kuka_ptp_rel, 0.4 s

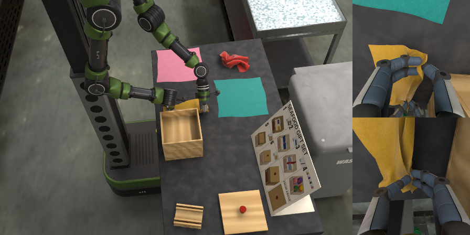R joints -2 -23 89 43 -70 75, 262 -143 23, 0 0 -100, 1 -100 0, 0, tips 0 -9 143, 12 8 145, -12 8 145. L joints -39 22 38 47 -43 99, 434 -137 23, 0 0 -100, 0 -100 0, 0, tips 0 15 147, 12 10 128, -12 10 128. Torso joints 842. Base. Camera 300 -1272 1566, -1 58 -81, 99 -8 -7

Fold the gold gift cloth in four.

R: SET_thumb({thumb_x 0.0, thumb_y -1.4, thumb_z 1.1})
R: SET_middle({middle_x 0.0, middle_y 1.4, middle_z 1.0})
L: PTP_REL {A1 0.01, A2 0.04, A3 -0.08, A4 0.03, A5 0.01, A6 -0.04}
L: GRIP(7.9)
L: SET_thumb({thumb_x 0.0, thumb_y 13.4, thumb_z -0.4})
L: SET_index({index_x 0.0, index_y -35.7, index_z 21.5})
L: SET_middle({middle_x 0.0, middle_y -35.1, middle_z 22.5})
